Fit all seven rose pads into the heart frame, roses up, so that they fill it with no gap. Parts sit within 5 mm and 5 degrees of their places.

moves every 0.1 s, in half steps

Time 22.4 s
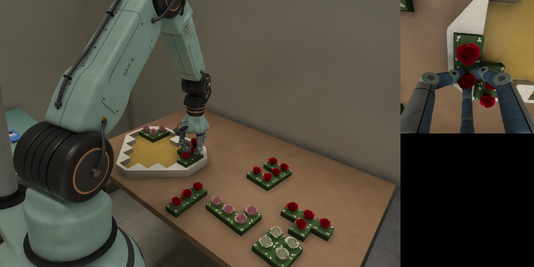C529 R503640464500600500461500592013t500487645i512507645m485508645e479511413

R503510500
R503510497
R501510498
R500508500
R500506500
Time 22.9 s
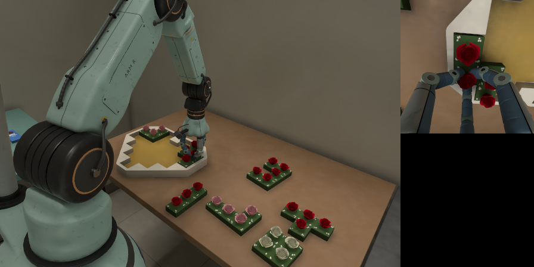C529 R503642464500600500461500592013t500487645i512507645m486508645e480512414

hold
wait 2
Rt500503499i494498497m506496497
R500498500t500499500i499500500m501500500
Rt500498500i502501500m498501500
R500498500t500496500i504502500m497502500
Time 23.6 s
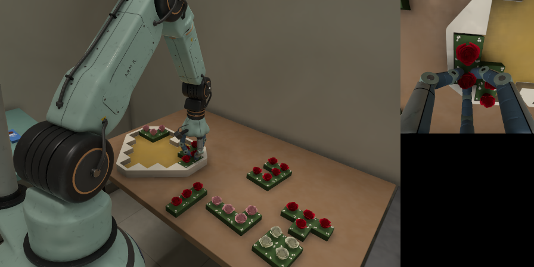C529 R503642464500600500461500592016t500485646i513507646m484509646e480512414

R500498500t500489500i510506500m491506500
Rt500485500i513507500m488507500
R500498500t500490501i509505501m492505501
Rm497502501
R502500501
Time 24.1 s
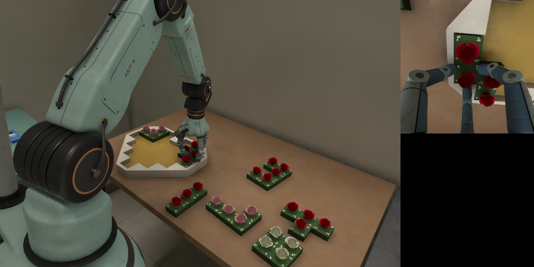C529 R503642464500600500461500592043t500471646i525514646m474515646e480512414

R503498503
R503498503
R503496503
R502492501
R500486500
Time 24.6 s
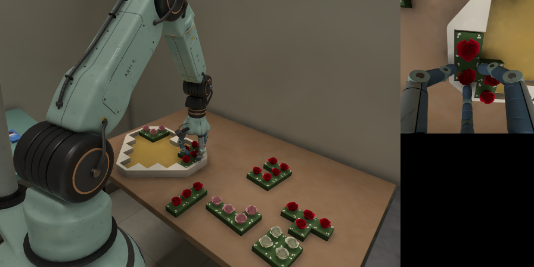C529 R504641465500600500461500592043t500471647i525514647m474515647e480512413

R500472500
R503458500
R514454496501498498500
R529460491504496498500
R559474480507492495500
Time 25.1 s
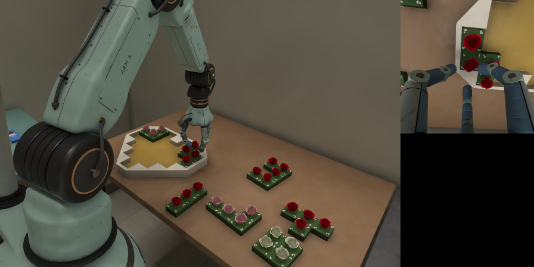C529 R507631464501600502460499592043t500471647i525514647m474515647e479506408

R587490469512488492500t500501500i499500500
R608498463519486484500t500504499i495497499m505497499
R620500461521484476500t500501500i499500500m500499500
R624500459519484472500t500504499i495497498m505497498
R624502459513486472500t500499500i501501500m499500500
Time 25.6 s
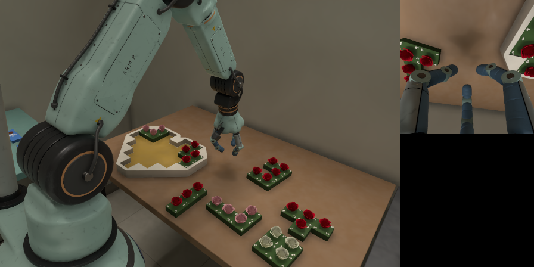C529 R537629454516597518447493585037t500473646i523513646m477513646e488504399

R624506459505486475500
R622510462498486480500t500498501
R607512468496488486500m499501501
R586512473497490492500
R554508483498494496500
